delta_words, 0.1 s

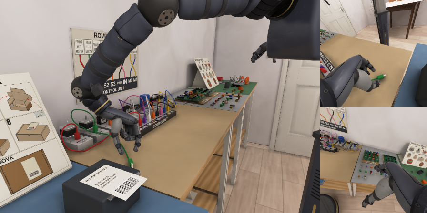R 586 45 1244, -24 94 -25, -72 0 69, 96, tips 15 -12 123, 21 106 124, 4 106 125, -13 107 122, -28 104 102. L -89 288 590, 16 93 -32, -90 0 -45, 16, tips 15 -25 125, 15 -68 125, 6 -43 74, -10 -40 66, -21 -39 59. Base. Camera 335, 0 25 97, 100 -2 0

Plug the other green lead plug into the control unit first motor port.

R away 1r500500500 L right 2 down 6 near 1 tipnear 8 cw 1 tipright 4t500500500i500500500m500500500r500500500l500500500
